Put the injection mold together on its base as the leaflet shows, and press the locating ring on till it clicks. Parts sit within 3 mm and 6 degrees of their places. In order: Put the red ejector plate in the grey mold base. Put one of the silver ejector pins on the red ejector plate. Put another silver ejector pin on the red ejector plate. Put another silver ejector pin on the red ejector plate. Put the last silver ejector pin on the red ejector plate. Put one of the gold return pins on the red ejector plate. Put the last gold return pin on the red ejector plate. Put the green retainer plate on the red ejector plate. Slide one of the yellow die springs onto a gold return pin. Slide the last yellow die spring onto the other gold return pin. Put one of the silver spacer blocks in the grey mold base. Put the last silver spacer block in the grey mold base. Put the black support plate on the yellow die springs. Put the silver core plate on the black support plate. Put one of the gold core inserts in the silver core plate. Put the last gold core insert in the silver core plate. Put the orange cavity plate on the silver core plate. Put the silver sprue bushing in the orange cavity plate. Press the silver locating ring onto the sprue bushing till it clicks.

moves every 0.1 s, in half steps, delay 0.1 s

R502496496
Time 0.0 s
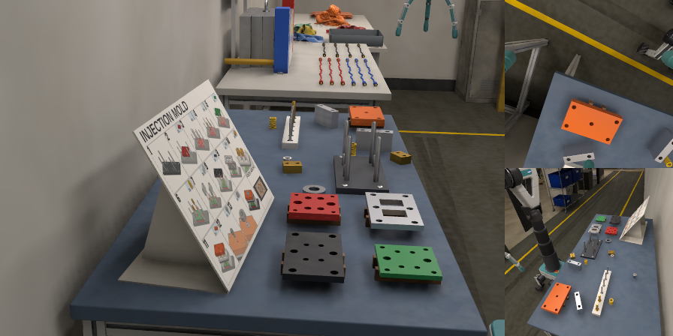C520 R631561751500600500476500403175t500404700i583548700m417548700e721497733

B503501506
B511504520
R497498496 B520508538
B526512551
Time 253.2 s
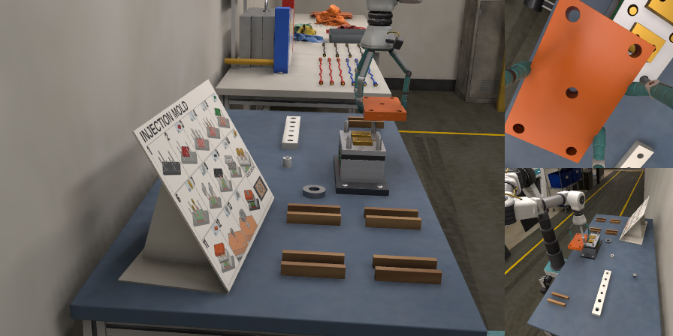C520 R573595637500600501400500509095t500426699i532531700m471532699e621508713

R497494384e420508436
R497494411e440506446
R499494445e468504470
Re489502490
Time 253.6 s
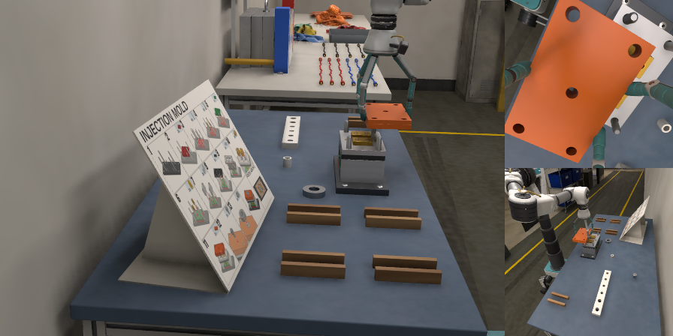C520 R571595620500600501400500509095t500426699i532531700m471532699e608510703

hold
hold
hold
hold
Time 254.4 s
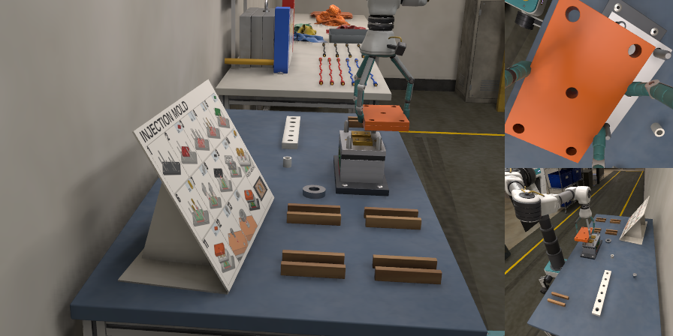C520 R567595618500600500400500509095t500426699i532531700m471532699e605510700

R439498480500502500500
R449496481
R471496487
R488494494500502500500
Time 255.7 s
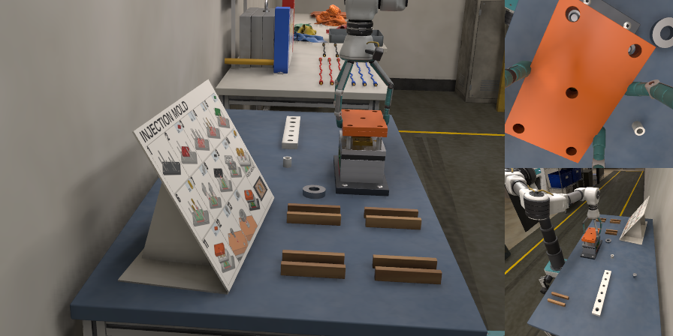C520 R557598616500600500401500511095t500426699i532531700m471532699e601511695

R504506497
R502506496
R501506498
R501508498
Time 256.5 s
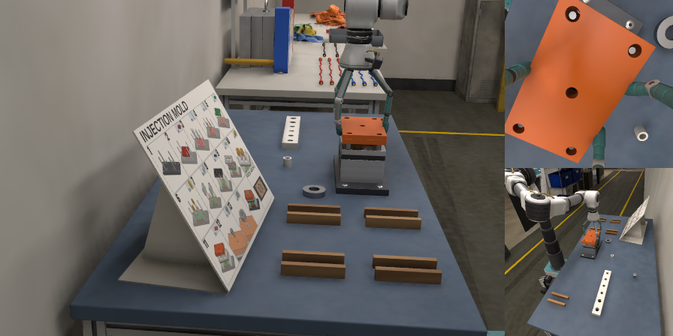C520 R557603616500600500401500511095t500426699i532531700m471532699e601514694

R504506497
R502506496
R501504498
hold
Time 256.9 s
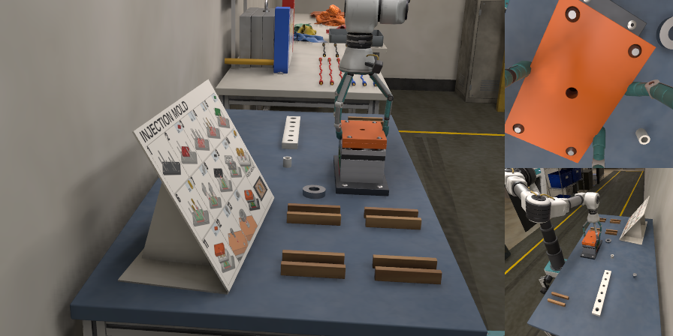C520 R557605616500600500401500511095t500426699i532531700m471532699e601515694

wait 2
R504498497500500500500t500541499i492471496m506470496
Rt500514501i497492499m503492499
Rt500500501i500501500m500501500
Rt500499500i502501500m499501500
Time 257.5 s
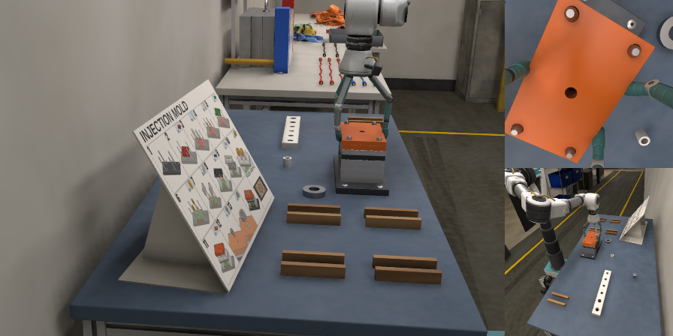C520 R557606616499600500401499511097t500424698i532531700m471532699e601515694

Rt500499500m498500500
Rt500499500i503500500m497500500
Rt500496500i508501500m492500500
Rt500491501i521505500m479505500
Rt500488501i533510498m465507499
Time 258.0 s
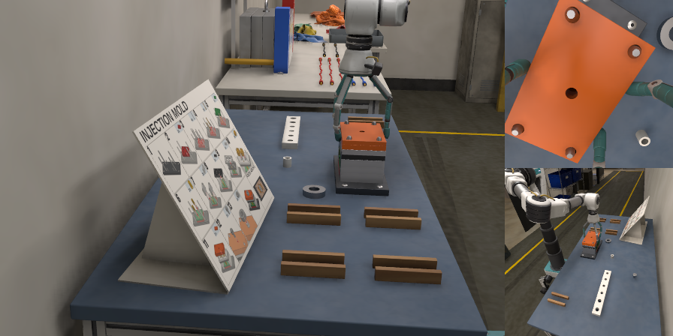C520 R557606615500600500401500511107t500420698i538534700m465535699e601515694

Rt500489501i529507499m464507499
Rt500495500i515502499m482502499
Rt500501500m497499500
Rt500504500i499498500
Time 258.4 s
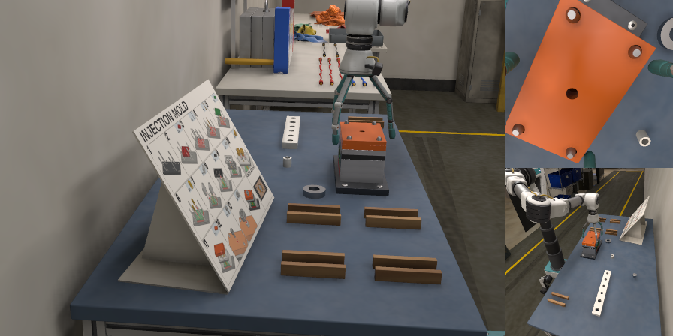C520 R557606615500600500401500511156t500408699i569540699m430541699e601515694

Rt500504500m502499501
Rt500504500
Rt500504500
Rt500504500
Rt500504500
Rt500504500
Rt500504500
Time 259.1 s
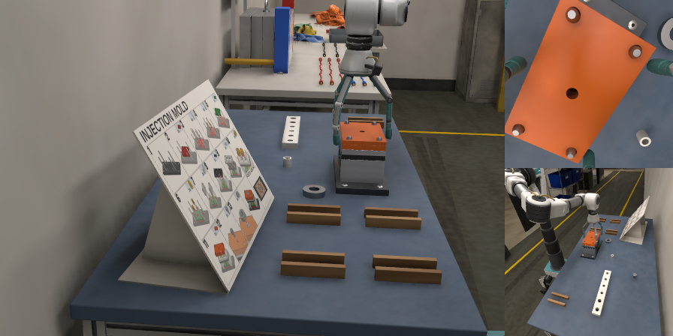C520 R557606615500600500401500511147t500418700i568539699m432540700e601515694

R501494498t500503500
R501476498
R501454498
R503440499
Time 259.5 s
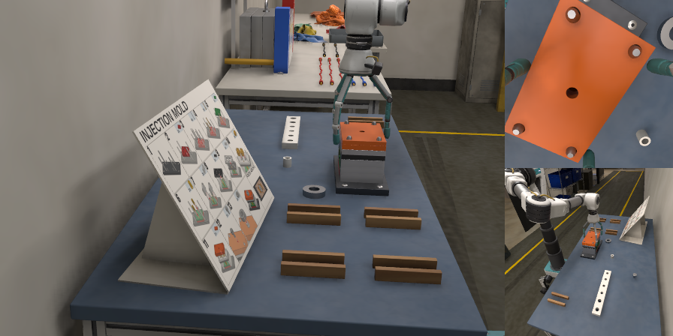C520 R557604616500600500401500511145t500421700i568539699m432540700e601514694

R504438497e502466510
R504456497500500500500
hold
hold
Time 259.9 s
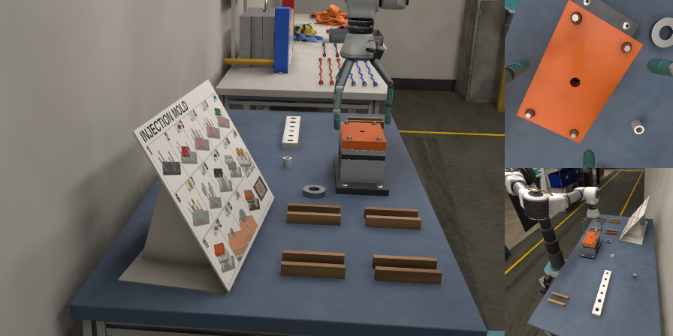C520 R557595616499600500401499511145t500421700i568539699m432540700e601510695

hold
hold
B500496504
B500486514
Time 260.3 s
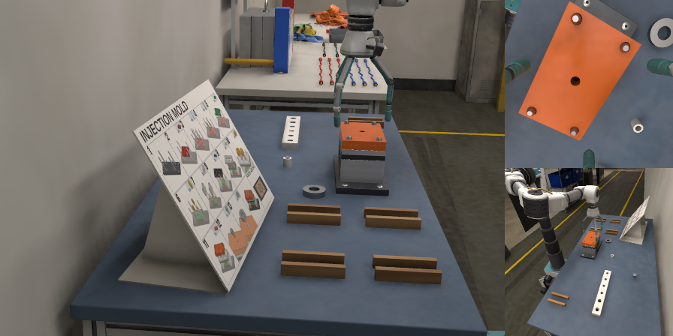C520 R557595615499600500401499511145t500421700i568539699m432540700e600509695

B501472529
B502459544
B503448554
R500500513 B503442561
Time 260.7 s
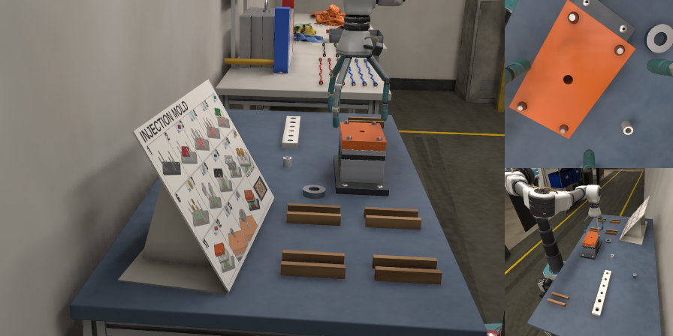C520 R553595616499600500400499499145t500421700i568539699m432540700e587509702

B503442563
B503445561
B503452554
B503462543
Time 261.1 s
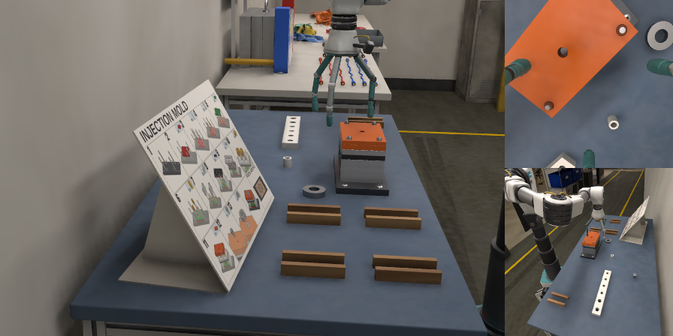C520 R547595620500600499402500481145t500421700i568539699m432540700e565509708

B502475528
B500489513
hold
hold
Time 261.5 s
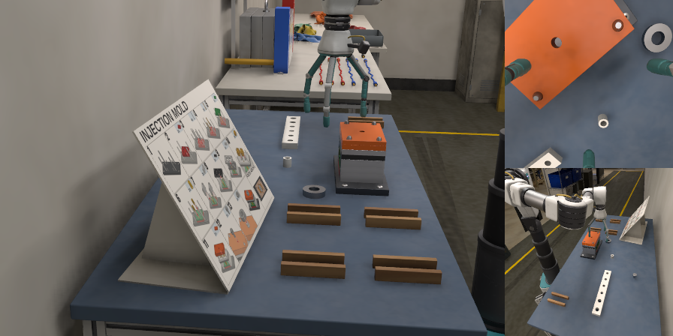C520 R545595618500600500403500476145t500421700i568539699m432540700e558509706

hold
hold
hold
hold
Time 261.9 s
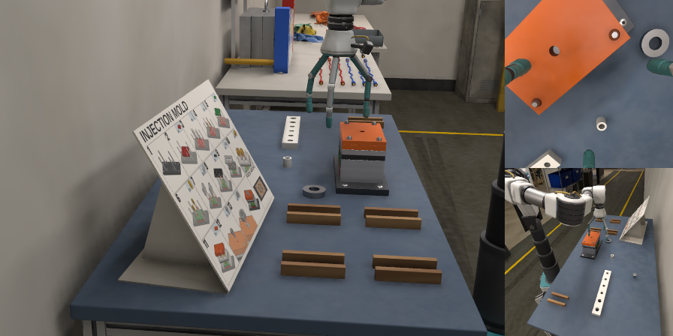C520 R545595617499600500403499476145t500421700i568539699m432540700e559509707

hold
hold
hold
R486500513t500502500i497498501m502499500
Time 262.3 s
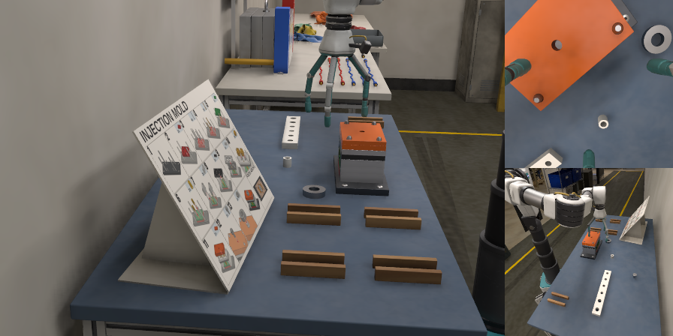C520 R545595618500600500403500476145t500421700i568539699m432540700e559509708

R467504530t500508500i492495501m506496500
R440510555t500512500i489494500m510494500
R421516570t500512500i490494500m510494500
R409520581500498500500t500512500i490495500m510494500
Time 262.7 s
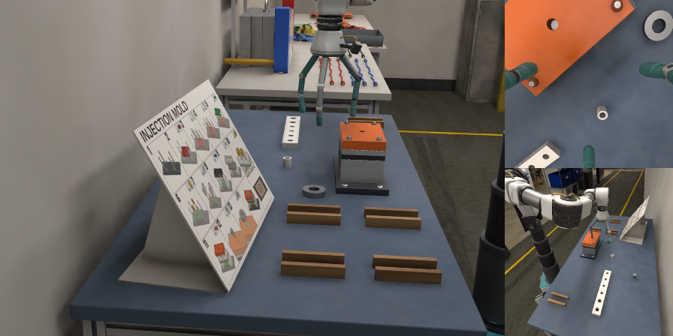C520 R537596625500600500403500476121t500433700i558533699m441534700e561510713

R404526586t500512500i489494500m510494500e519498541
R404530586t500512500i490494500m510494500
R404534586t500512500i490494500m510494500
R404534586t500512500i490494500m510494500
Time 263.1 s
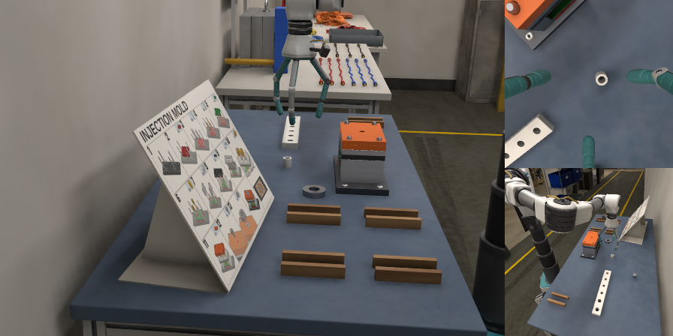C520 R520602640500600500403500475092t500449700i545526700m453527700e564510719

R404536586502498501500t500512500i490494500m510494500
R403536583t500512500i490494500m511494500
R403536583t500512500i490494500m511494500e500510496
R405536584t500512500i489494500m511494500e497508489
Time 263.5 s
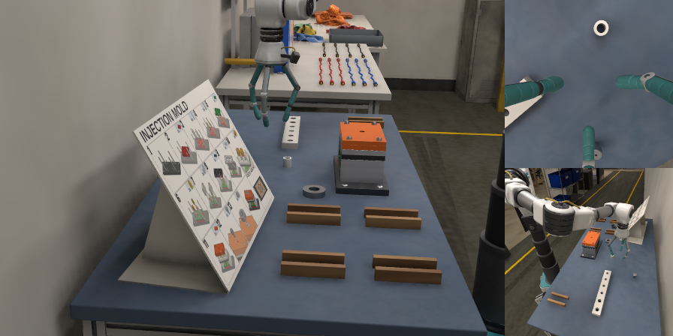C520 R504608655501600500403501474061t500465700i532519700m467519700e565512720

R405536584t500512500i489494500m511494500
R406534582501498503500t500505500i491495500m510494500
R410534578t500504500i495497500m505497500
R425526567
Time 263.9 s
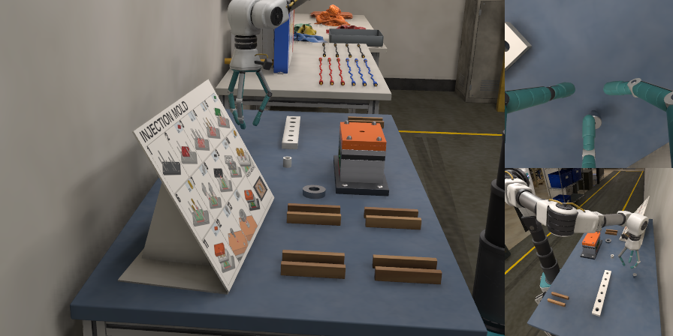C520 R488615669501600500404501474036t500475700i521512700m479512700e563514716

R445520550t500510498i491495497m508495497
R468510531t500501500i499500500m501499500
hold
hold
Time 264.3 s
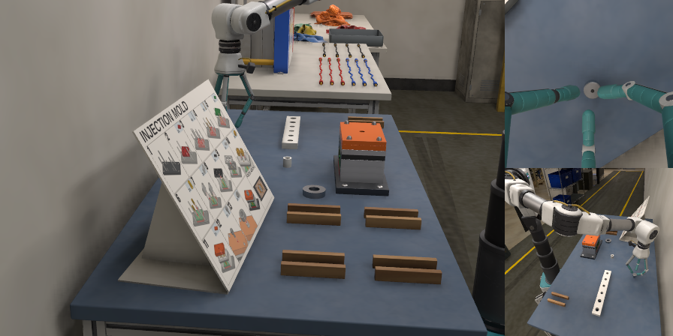C520 R480618677500600500404500474030t500479699i518511699m481510699e562517711

hold
Ri501500500
hold
R503504495
R502514492
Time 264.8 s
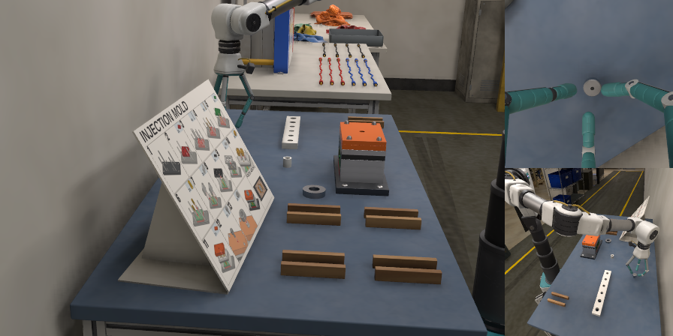C520 R480618677500600500404500474033t500477700i520512700m480511700e562517711

R504524488
R503528490
R503526495
R504524497
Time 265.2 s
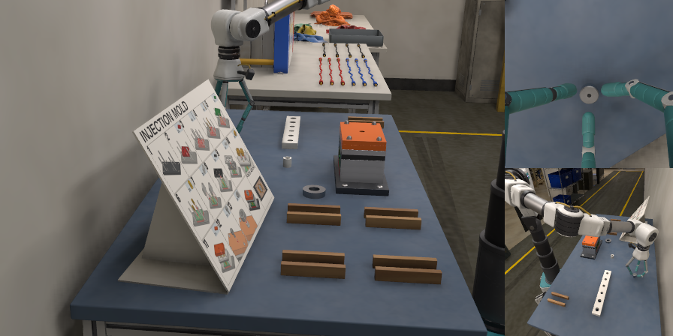C520 R480623675500600500404500474033t500477700i520512700m480511700e561519709

R504520497500498500500
hold
hold
hold
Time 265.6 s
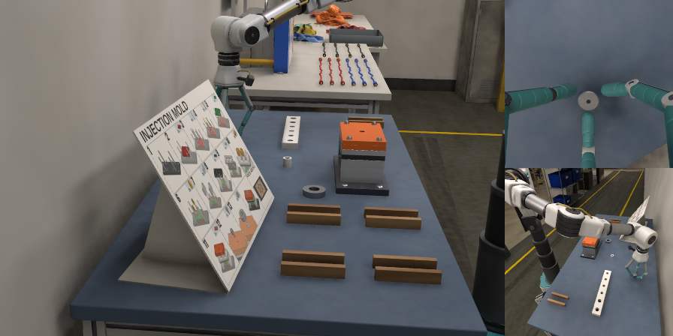C520 R480626675500600500404500473033t500477700i520512700m480511700e561521708

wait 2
Rt500503500i498499500m503499500
Rt500505500i496497500m505498500
Rt500505500
Rt500505500i496497500m504497500
Rt500505500i496498500m504497500
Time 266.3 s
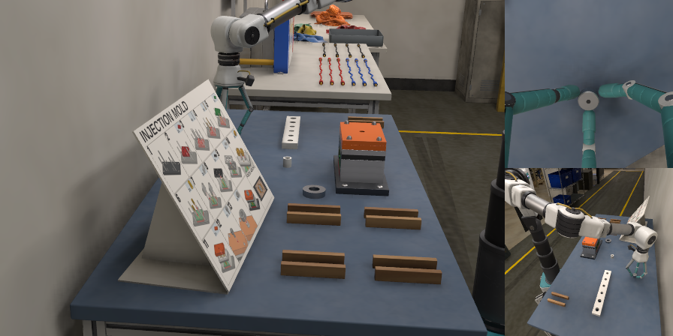C520 R480626675500600500404500473023t500482700i516509699m485509700e561521708

Rt500501500i495498500m504497500
Rt500503499i496498499m504498499
Rt500507497i491495496m509495496
Rt500512496i487492494m514492494
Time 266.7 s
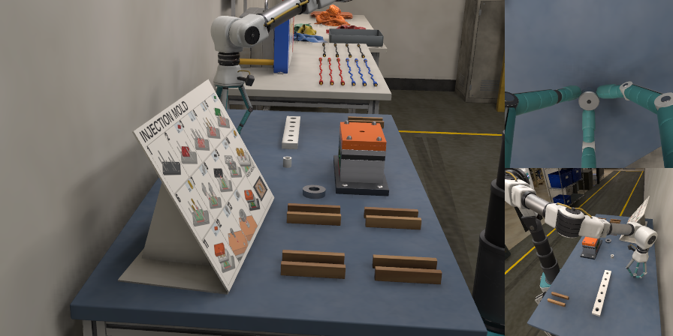C520 R480626675500600500404500473021t500483700i515508700m485508700e561521708

Ri486492494m514492494
hold
hold
R523486485e500488509
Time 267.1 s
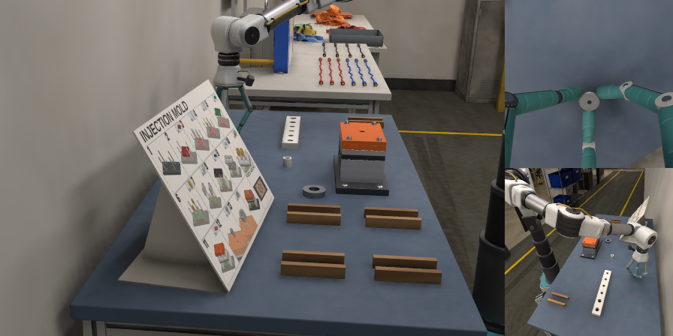C520 R480626675500600500404500473019t500485699i514508699m486508699e561521708

R544476471
R572462452
R593454438500502500500
R605446428
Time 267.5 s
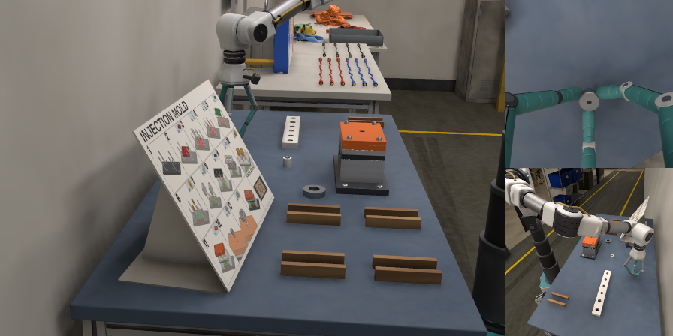C520 R487622670500600501404500473019t500485699i514508699m486508699e563517715

R609444424
R612444423e511478531
R613444421e507476522
R613444421
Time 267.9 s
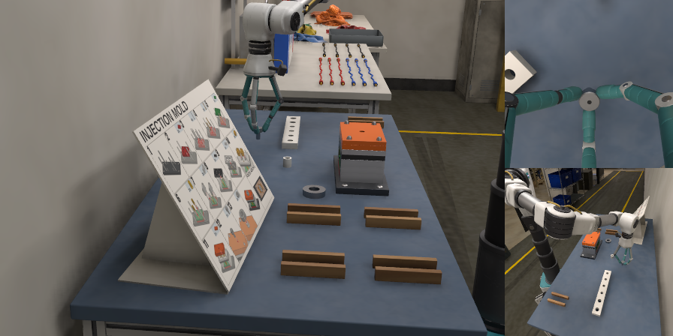C520 R505613657499600501404499474019t500485699i514508699m486508699e566513721

R615446422
R612444423
R612444423
R612444423501502498500
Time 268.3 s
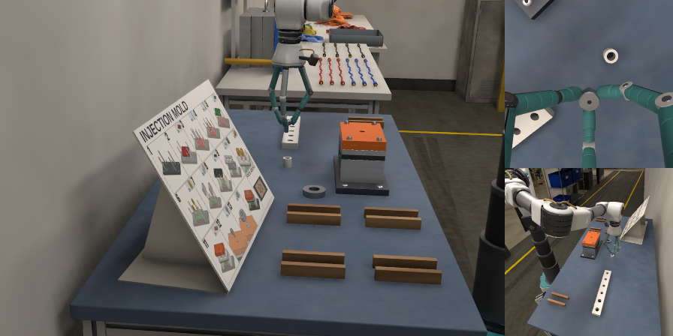C520 R523604643499600500404499474019t500485699i514508699m486508699e566511722

R613446421e486484479
R614450419
R615456420
R615470420
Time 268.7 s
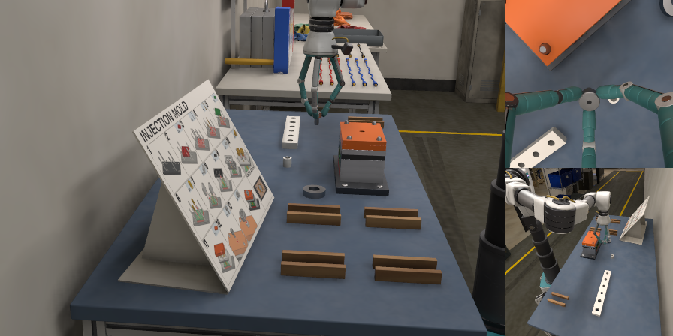C520 R541596630499600501403500475019t500485699i514508699m486508699e562509716

R611480424
R594490436
R573496450
R544500471
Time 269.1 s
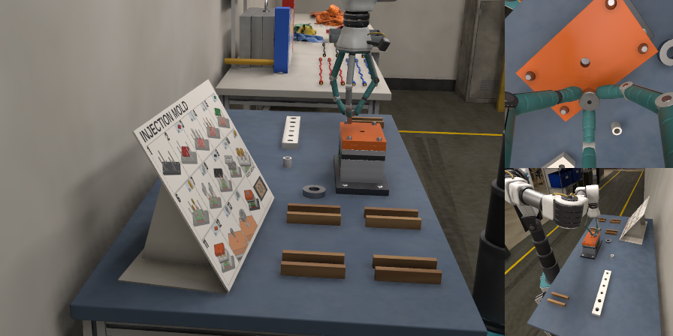C520 R558593617500600501403500475019t500485699i514508699m486508699e559510707

R523500487
R509500496498500499500
hold
hold
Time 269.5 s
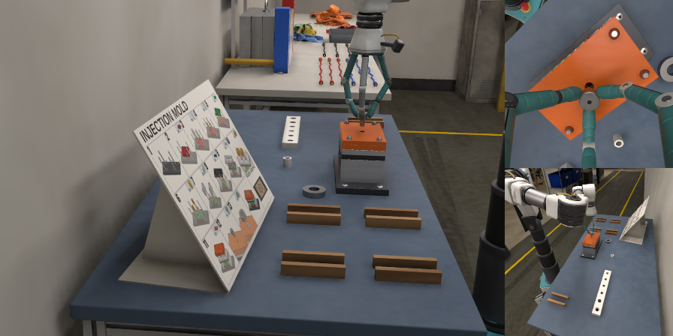C520 R562593615500600500403500475019t500485699i514508699m486508699e558511705

hold
hold
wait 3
R501500498504500500500
R501502494510500498500
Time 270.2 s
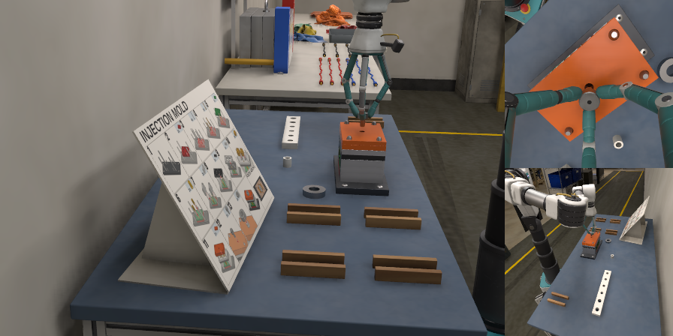C520 R562593615500600500403500475019t500485699i514508699m486508699e558511705

R500504491515500497500e487490460
R499504488520500497500
R499504488517500498500
R502506492
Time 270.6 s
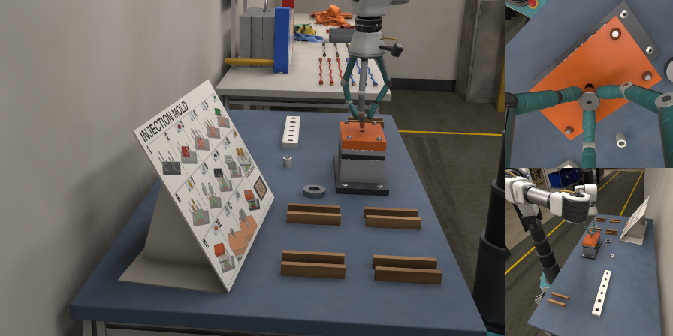C520 R562595614502599510403505475019t500485699i514508699m486508699e556510697

R504508497
R504508500
R502506501
R501504498
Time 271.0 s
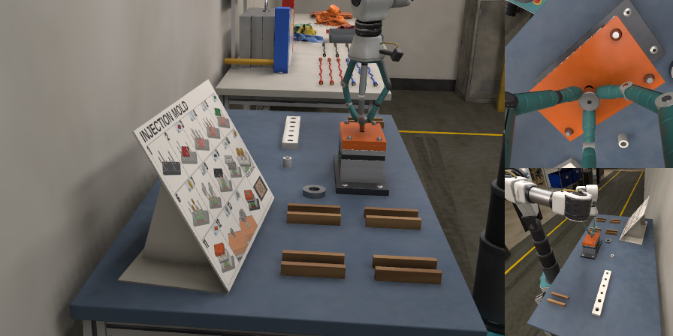C520 R562596614503599512403506475019t500485699i514508699m486508699e555511696

R502502496
hold
R502500496
R503502499
